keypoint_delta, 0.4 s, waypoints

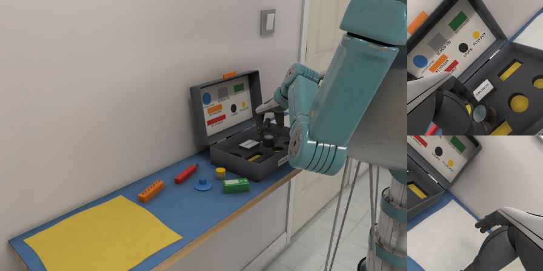R 423 351 1157, 0 100 0, -72 0 70, 96, tips 15 -12 123, 21 106 124, 4 106 125. L 183 401 949, 0 100 0, 72 -1 -70, 20, tips 15 -22 124, 15 -68 125, 6 -45 63. Base. Camera 488, -1 38 92, 100 3 0

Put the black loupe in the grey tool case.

R500500500499499500499499500t500500500i500500500 L540525545488500510509499490t501485497i501515496m500500500 B500501500
